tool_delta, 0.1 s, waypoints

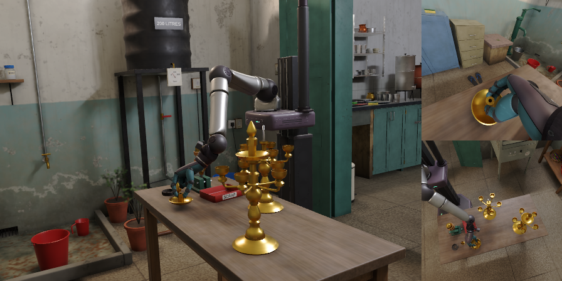R -133 411 1373, -18 89 -42, -92 0 38, 16, tips 14 31 124, 23 61 125, 6 62 125, -10 42 57, -22 41 51. Base. Camera 462, -1 15 99, 100 5 0

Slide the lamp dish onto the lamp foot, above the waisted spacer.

R523457430500501499486t502513496i499493498m500494498r500502499l500500500 B500499500
